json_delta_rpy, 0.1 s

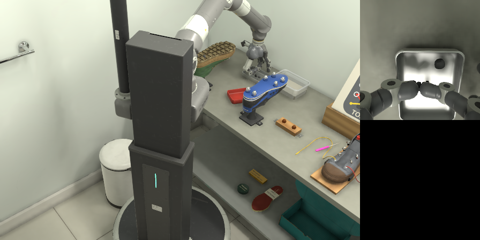R 722 -175 31, 0 0 -100, 88 -47 0, 1, tips 0 -14 158, 30 95 176, 0 10 160, -30 94 176. Base. Camera -1080 -454 1176, 72 28 -64, 37 -93 1

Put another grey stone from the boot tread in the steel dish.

{"arm": {"grip": 0.00}}
